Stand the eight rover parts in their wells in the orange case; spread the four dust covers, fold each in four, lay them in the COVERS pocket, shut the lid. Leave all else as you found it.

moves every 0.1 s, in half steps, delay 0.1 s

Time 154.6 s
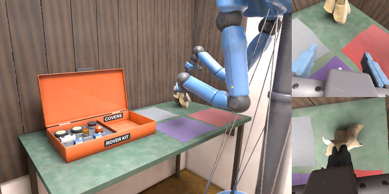C514 R573563654468589533573501569006e639555588 L559578583519553583597500477094e600563475

R504430507514496515500
R503430505514498515500
R505430504516498514500
R504428502517498516500
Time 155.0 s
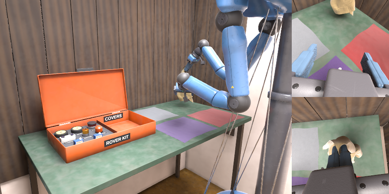C514 R574547655458581541571501571006e640555589 L559578583519553583597500477094e600563475

R504428502515498517500
R504430502514498515500
R501432502514496515500
R501440502513498513500
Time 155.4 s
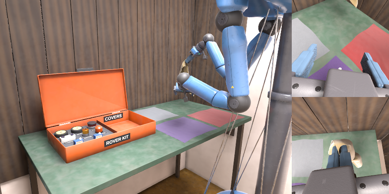C514 R575531655448570549569501572006e639554591 L559578582519553583597500477094e600563475

R503450501511498510500
R503462501507498507500
R503474501506500506500
R500488500
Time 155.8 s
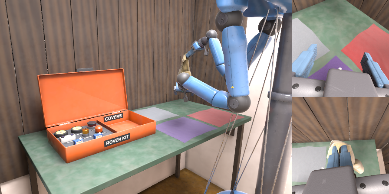C514 R576521656443562553568501573006e638552593 L559578582519553583597500477094e600563475

R500496500
hold
R500500500
hold
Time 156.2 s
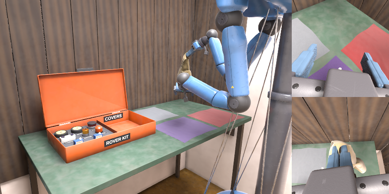C514 R576520656442561554569500573006e638552593 L559578583519553583597500477094e600563475

hold
hold
hold
hold
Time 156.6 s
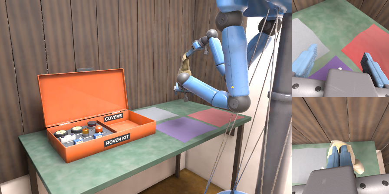C514 R576520656442561554569500573006e638552593 L559578583519553583597500477094e600563475

hold
hold
hold
hold
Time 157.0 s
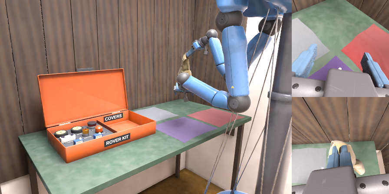C514 R576520656442561554569500573006e638552593 L559578583519553583597500477094e600563475

hold
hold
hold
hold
